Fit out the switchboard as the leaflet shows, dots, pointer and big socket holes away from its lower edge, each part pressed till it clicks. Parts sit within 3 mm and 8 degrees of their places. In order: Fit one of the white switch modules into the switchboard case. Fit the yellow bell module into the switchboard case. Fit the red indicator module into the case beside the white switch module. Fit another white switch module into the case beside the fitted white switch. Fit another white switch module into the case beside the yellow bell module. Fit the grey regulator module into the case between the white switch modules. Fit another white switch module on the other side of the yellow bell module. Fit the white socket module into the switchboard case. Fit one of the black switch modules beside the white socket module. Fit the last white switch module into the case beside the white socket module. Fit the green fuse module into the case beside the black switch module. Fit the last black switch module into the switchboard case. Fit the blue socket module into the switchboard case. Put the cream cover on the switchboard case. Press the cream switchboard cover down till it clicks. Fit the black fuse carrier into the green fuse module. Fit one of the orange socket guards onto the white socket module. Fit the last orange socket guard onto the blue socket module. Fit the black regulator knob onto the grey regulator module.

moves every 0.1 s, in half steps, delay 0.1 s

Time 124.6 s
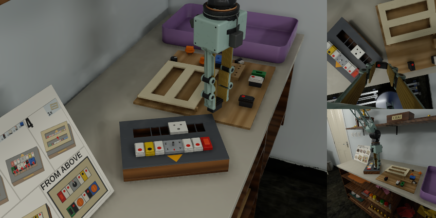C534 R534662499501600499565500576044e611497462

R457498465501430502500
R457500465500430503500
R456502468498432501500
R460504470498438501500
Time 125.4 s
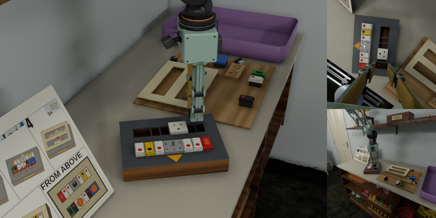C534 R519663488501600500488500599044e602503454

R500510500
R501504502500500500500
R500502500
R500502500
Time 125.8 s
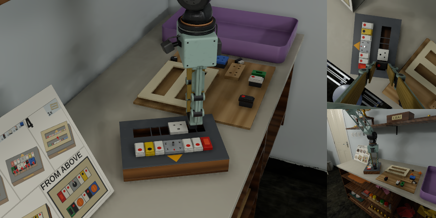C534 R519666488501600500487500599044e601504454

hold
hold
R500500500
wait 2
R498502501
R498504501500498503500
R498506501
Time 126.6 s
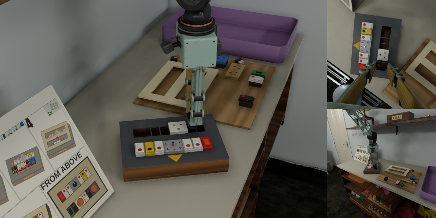C534 R518666488501600500487500599044e601505454

R498508501
R498510501
R500512500
R502510499
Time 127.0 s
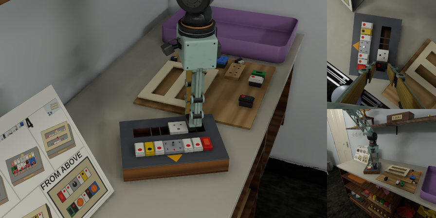C534 R518668488500600500487500599044e601505455

R500510500
R500510500
R500510500
R500512500
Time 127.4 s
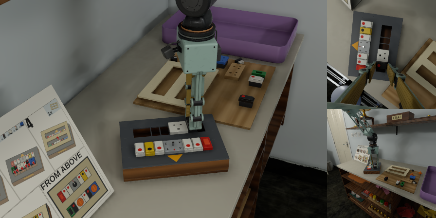C534 R518670488500600500487500599044e600507455

R499514498
R500516500
R500512500
R500514500
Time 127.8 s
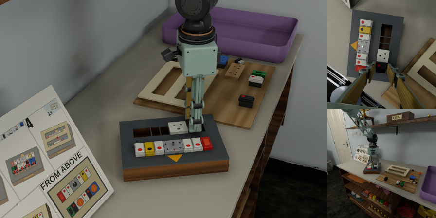C534 R518672488500600500487500599044e599508455

R500518500
R500520500
R500518500
R500520500
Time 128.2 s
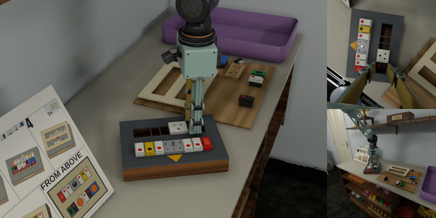C534 R518673488500600500487500599044e599509455

R500524500
R500528500
R500534500
hold
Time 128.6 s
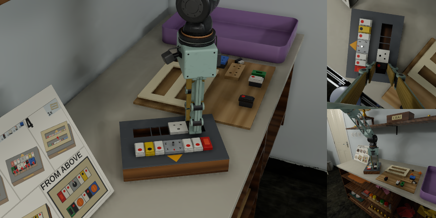C534 R518673488499600500487500599045e599509455

R498502501
hold
R500500500
hold
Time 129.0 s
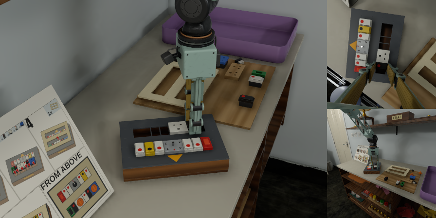C534 R518673488500600500487500599044e599509455

hold
hold
R500500500500500500514
hold
hold
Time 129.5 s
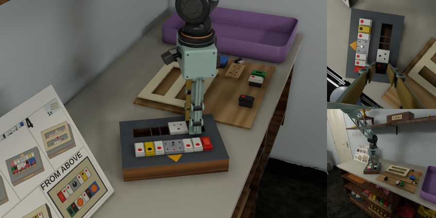C534 R518673488499600500487500599045e599509455

hold
hold
R500498500
R502490503
R505480506500502500500
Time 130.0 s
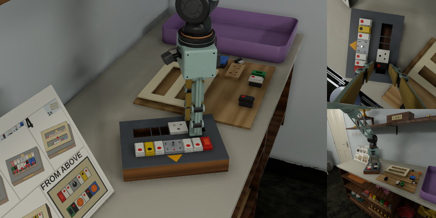C534 R518673488499600500487500599059e599509455

R515470517500512500500
R534468542500532500500
R554470567499550498500
R564478584499564498500
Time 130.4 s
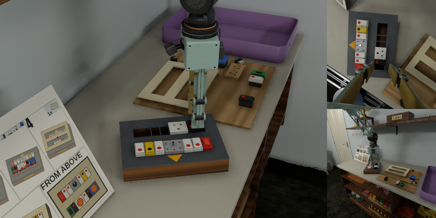C534 R521668492499600501497499600059e602504457

R567486587499570498500
R570492588499572498500
R570494588499570498500
R570496588500570497500
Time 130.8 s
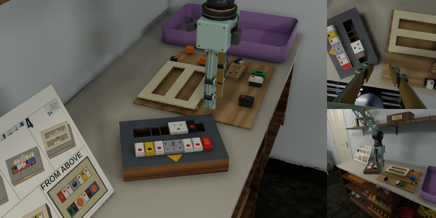C534 R535665509499600500544501590059e611500468

R568502586500570497500
R566504586502572499500
R566504586502572499500
R566504586500570497500
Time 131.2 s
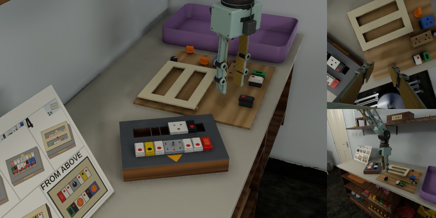C534 R549664527499600499583501556059e620498479

R568508586500570497500
R567510585503570498500
R566510583503570498500
R560512578502566499500
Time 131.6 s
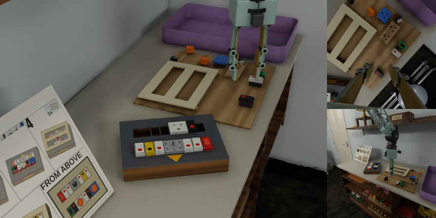C534 R563666545499600499600501508059e628499491

R553514568502556499500
R540518550502542499500
R525518531503526498500
R511520514503512498500
